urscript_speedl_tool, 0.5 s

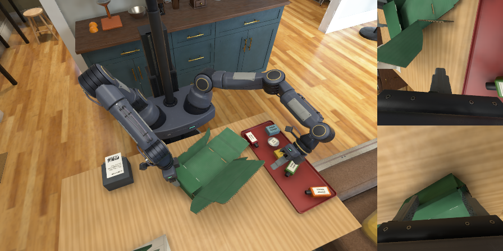R -114 823 378, 16 98 7, -26 -2 96, 90. L 314 792 387, -64 73 -23, 69 68 25, 0. Base. Camera 901, -5 78 62, 100 6 0

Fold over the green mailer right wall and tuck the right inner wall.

speedl(in_tool([-0.011, 0.005, -0.050, 0.01, 0.00, -0.02]), a=5) # right
rq_move(47) # right
speedl(in_tool([0.000, 0.000, 0.000, 0.00, 0.00, 0.00]), a=5) # left
rq_move(254) # left
set_base([0.000, 0.000, 0.000])
